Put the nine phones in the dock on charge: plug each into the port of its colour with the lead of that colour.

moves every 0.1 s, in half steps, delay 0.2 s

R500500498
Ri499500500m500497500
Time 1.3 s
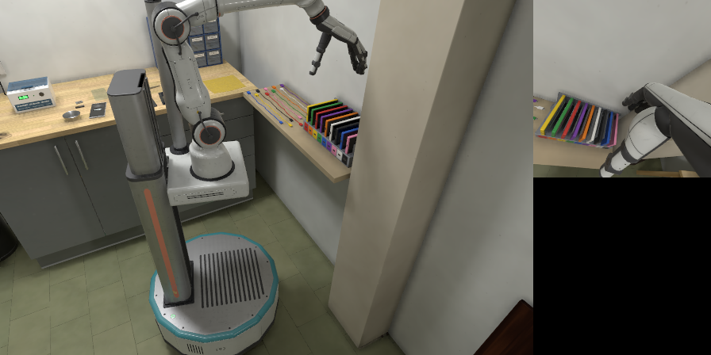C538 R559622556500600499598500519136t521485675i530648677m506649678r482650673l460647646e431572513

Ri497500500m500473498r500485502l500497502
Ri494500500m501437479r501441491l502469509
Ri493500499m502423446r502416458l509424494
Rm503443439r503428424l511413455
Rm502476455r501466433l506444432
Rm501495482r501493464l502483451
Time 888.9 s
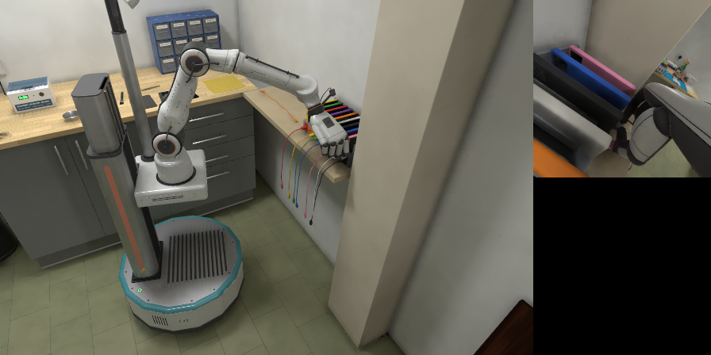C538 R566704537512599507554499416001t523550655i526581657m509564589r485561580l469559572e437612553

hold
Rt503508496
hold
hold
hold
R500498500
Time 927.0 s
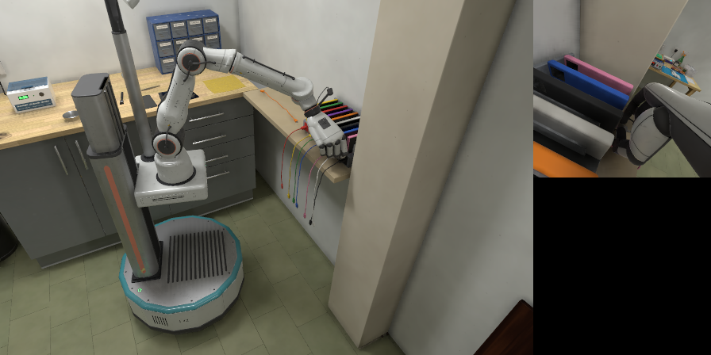C538 R567704539524596510548497412001t524550655i526581658m509564589r485561580l469559572e434611554

hold
R500500500
hold
hold
hold
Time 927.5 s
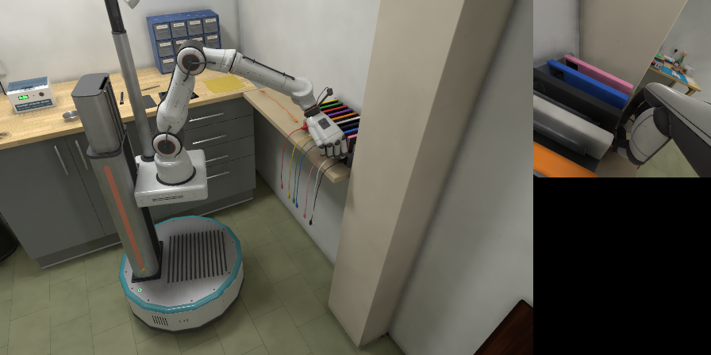C538 R567704539524596510548497412001t524550655i526581658m509564589r485561580l469559572e434610554

R500498500
hold
R500498500
hold
hold
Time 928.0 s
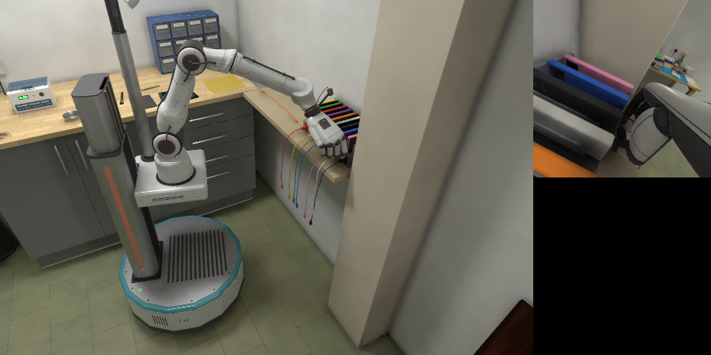C538 R567704539524596510548497412001t524550655i526581658m509564589r485561580l469559572e434611554

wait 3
Rt502516493i503485492l501500501
R500498502t503518491i504482490
Rt503519491
R500498502i502482489
hold
hold
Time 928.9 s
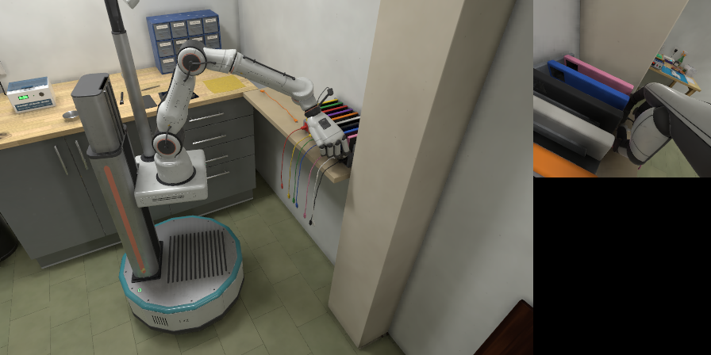C538 R567705539524596510547498412000t523551655i532580658m509564589r485561580l469559572e434611554

hold
hold
Rt507518490
hold
hold
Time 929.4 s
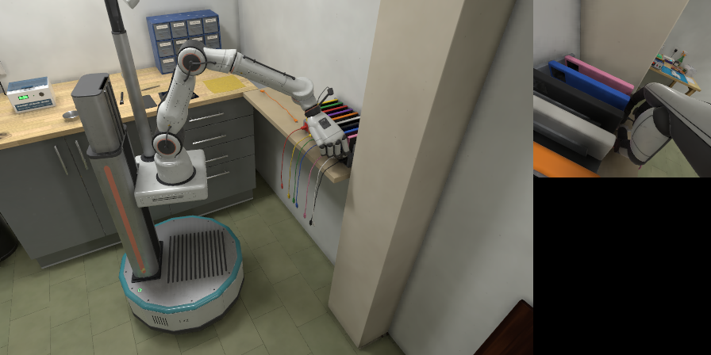C538 R567704540525596510548497412000t521551655i529580658m509564589r485561580l469559572e434611554

Rt507516492i500485491
Rt506514493i499487492
Rt506512494i498489494
Rt506511494i499490494
Rt503511494i501491495
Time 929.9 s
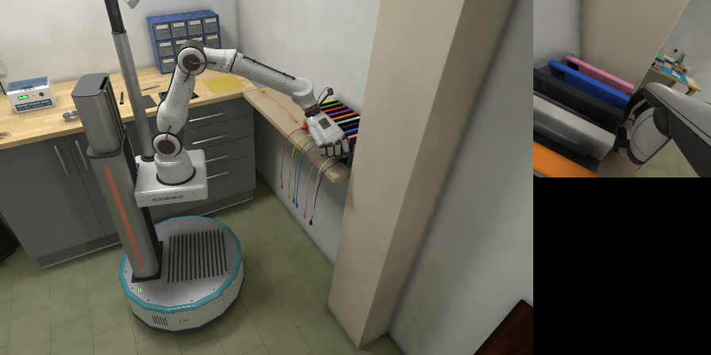C538 R567704539525596510548497412000t522551656i529580658m509564589r485561580l469559572e434611554

hold
Rt500510495i501492496
hold
hold
R496498498t500509496
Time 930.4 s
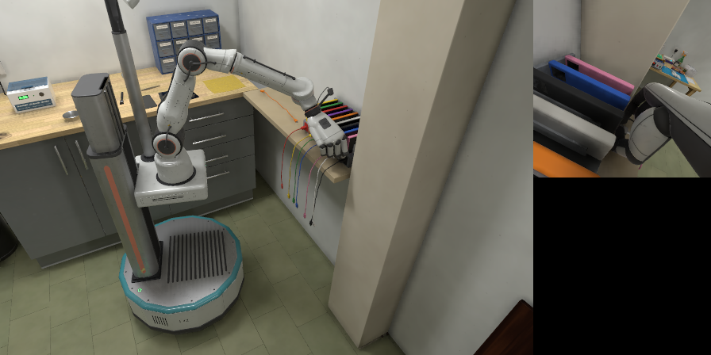C538 R567704540524596510548497412001t527550656i526581658m509564589r485561580l469559572e435611554

R494498498
R490496495
R485494493
R481490491
R477486490
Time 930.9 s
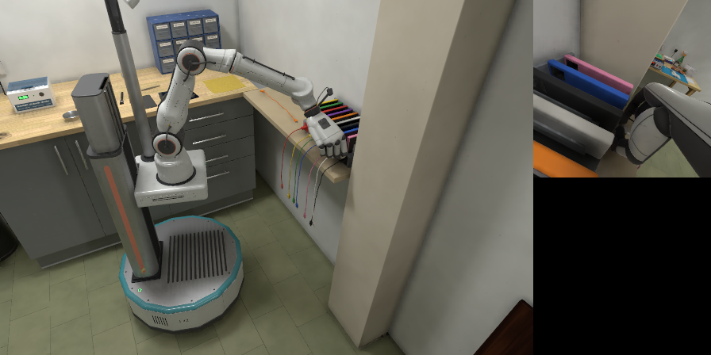C538 R566704539524596510548497412001t527550656i526581658m509564589r485561580l469559572e434610554

R473480488498500502500
R469474486
R465470485498502504500t499509496
R462466483498502504500
R462462483496502504500
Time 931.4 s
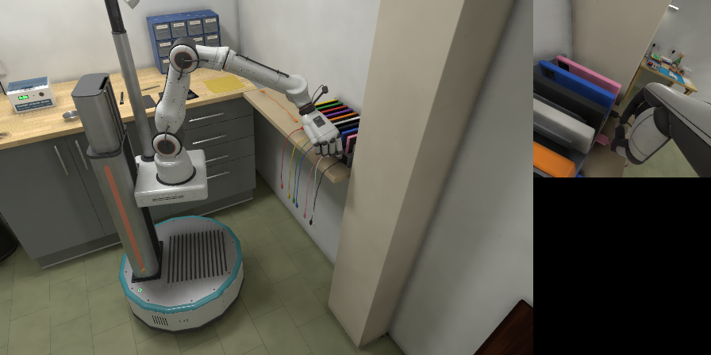C538 R560700536524597510548497412001t527550656i526581658m509564589r485561580l469559572e427608553

R460462481496502504500
R458460481497502506500
R459460483495502506500
R459460483495502506500
R460462483496502504500
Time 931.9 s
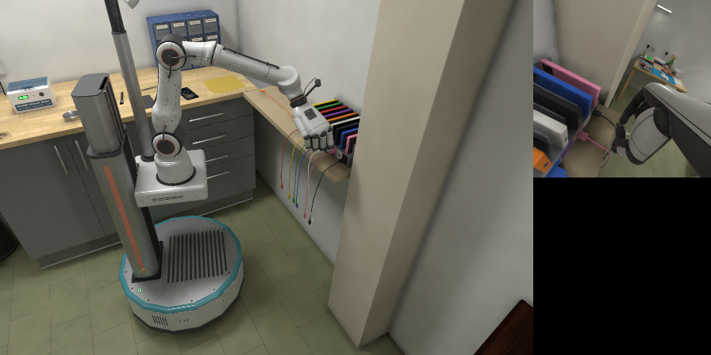C538 R550691531521598506546496411001t526550656i526581658m509564589r485561580l469559572e417605552

R464464483496502504500
R471472486496502504500
R479480492
R487486493498502504500
R494492497
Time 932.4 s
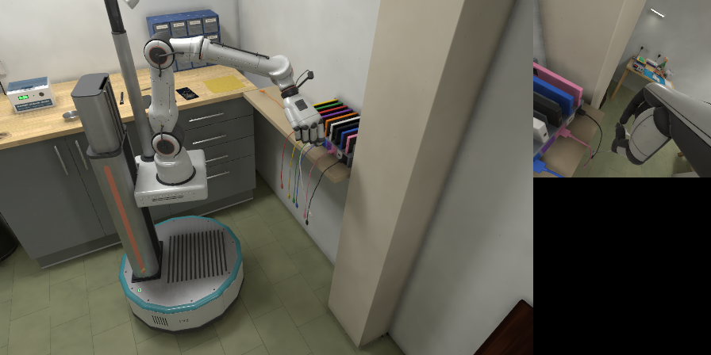C538 R540682526517598502545494411001t526550656i526581658m509564589r485561580l469559572e408604552

hold
hold
Rt499509496
hold
hold
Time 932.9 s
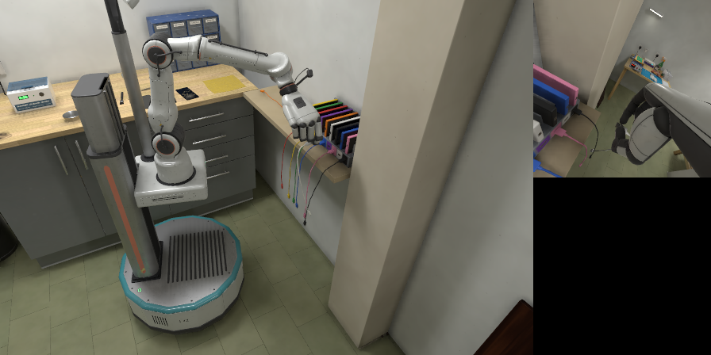C538 R539680525516599501544494410001t526550656i526581658m509564589r485561580l469559572e408604552

hold
hold
hold
hold
hold
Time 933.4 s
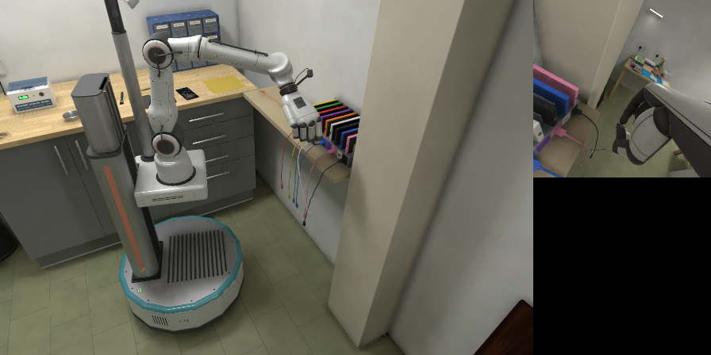C538 R539680526516599501544494410001t524550656i526581658m509564589r485561580l469559572e408604552

hold
hold
R498494498
R496486498500498498500
R494472498
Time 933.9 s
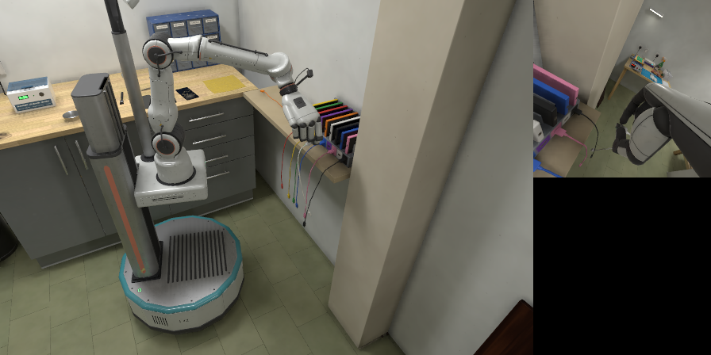C538 R539680526516599501544494410001t524550656i526581658m509564589r485561580l469559572e408604552

R492462497500498500500
R492452497500496500500
R490448497500496500500
R490446497500496500500
R492446495500496500500
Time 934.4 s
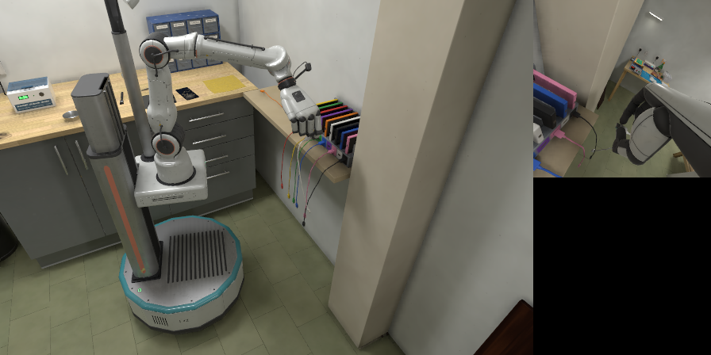C538 R537672525516599501546494411001t524550656i526581658m509564589r485561580l469559572e405604552

R492444495500496500500
R490444495500496502500
R490446497500496502500
R490446497500496500500
R492452497
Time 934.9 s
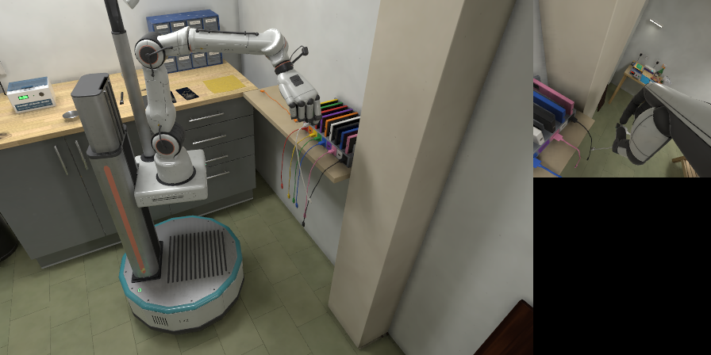C538 R535658524516599502549494413001t524550656i526581658m509564589r485561580l469559572e401603552

R492458497500498500500
R494470497500498500500
R496482498500498500500
R498492498
hold
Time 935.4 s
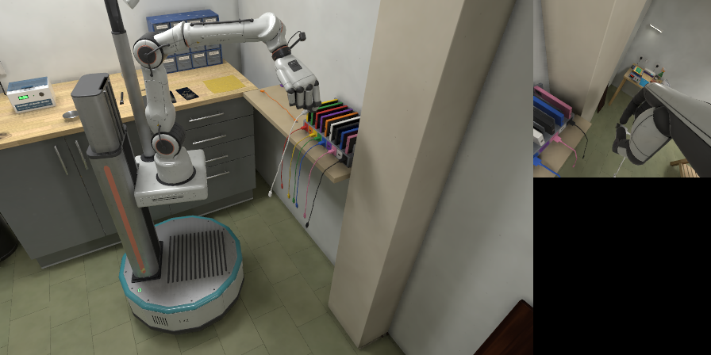C538 R533646523516599502551494415001t524550656i526581658m509564589r485561580l469559572e400603552

hold
hold
hold
R500498500
hold
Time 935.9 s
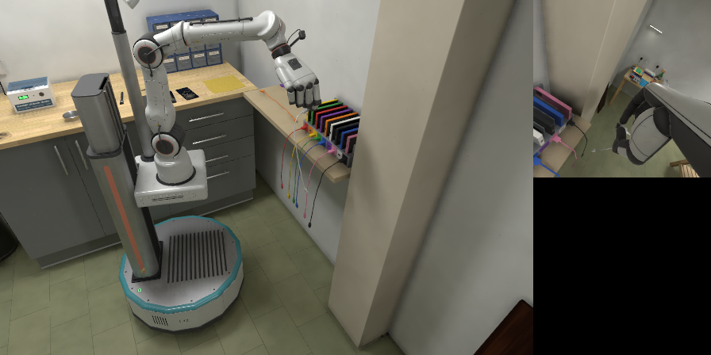C538 R533645523516599502552494415001t524550656i526581658m509564589r485561580l469559572e400603552

hold
hold
hold
hold
hold
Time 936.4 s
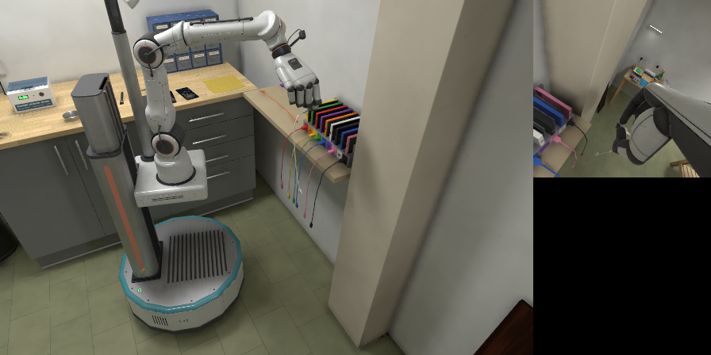C538 R533645523516599502552494415001t524550656i526581658m509564589r485561580l469559572e400603552

hold
hold
hold
hold
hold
